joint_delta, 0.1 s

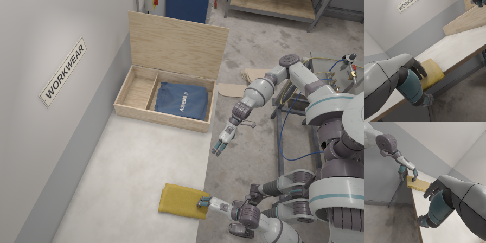R joints 46 69 -66 133 66 -28 -7, 432 -106 976, 13 28 -95, 40 86 31, 64, tips 21 16 153, 30 100 155, 5 101 155. L joints -21 16 -5 136 -3 -45 17, 432 199 872, 40 -3 -91, -91 4 -40, 60, tips 22 -17 153, 30 -98 154, 6 -97 154. Torso joints 559. Base. Camera 569 529 2146, 9 -54 -84, -96 -26 6

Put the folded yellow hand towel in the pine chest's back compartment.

R500500500500500500500501t500500500i500500500m500500500 L466470509475459628505499t500499500i500499500m500499500 B500500500
